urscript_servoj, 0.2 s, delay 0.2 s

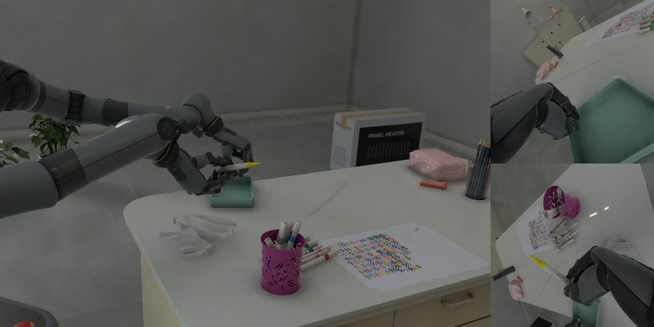R joints 72 5 -57 70 -135 50 -4, 559 328 179, 36 93 -7, 32 -19 -93, 5, tips 17 36 123, 24 57 125, 6 57 124, -13 51 121. L joints -19 66 17 99 48 -52 25, 477 641 58, 6 9 -99, -92 -39 -9, 0, tips 17 -38 124, 24 -54 124, 6 -56 124, -14 -43 57. Torso joints 257. Camera 955 -645 557, -32 89 -33, 94 34 3
servoj([1.2517, 0.0924, -0.9922, 1.2229, -2.3579, 0.8799, -0.0752]) # right
rq_move(242) # right
set_thumb([0.017, 0.036, 0.123]) # right
set_index([0.024, 0.057, 0.125]) # right
set_middle([0.006, 0.057, 0.124]) # right
set_ring([-0.013, 0.051, 0.121]) # right
servoj([-0.3392, 1.1453, 0.2928, 1.7346, 0.8351, -0.9115, 0.4364]) # left
rq_move(254) # left
set_thumb([0.017, -0.038, 0.124]) # left
set_index([0.024, -0.054, 0.124]) # left
set_middle([0.006, -0.056, 0.124]) # left
set_ring([-0.014, -0.043, 0.057]) # left
set_torso([0.257])

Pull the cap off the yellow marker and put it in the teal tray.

servoj([1.2520, 0.0931, -0.9928, 1.2242, -2.3587, 0.8801, -0.0758]) # right
rq_move(255) # right
set_thumb([0.019, 0.045, 0.120]) # right
set_index([0.023, 0.050, 0.123]) # right
set_middle([0.006, 0.053, 0.122]) # right
set_ring([-0.012, 0.051, 0.121]) # right
servoj([-0.3452, 1.1360, 0.2895, 1.7400, 0.8231, -0.9057, 0.4421]) # left
rq_move(255) # left
set_thumb([0.017, -0.045, 0.121]) # left
set_index([0.024, -0.052, 0.124]) # left
set_middle([0.006, -0.050, 0.122]) # left
set_ring([-0.013, -0.043, 0.057]) # left
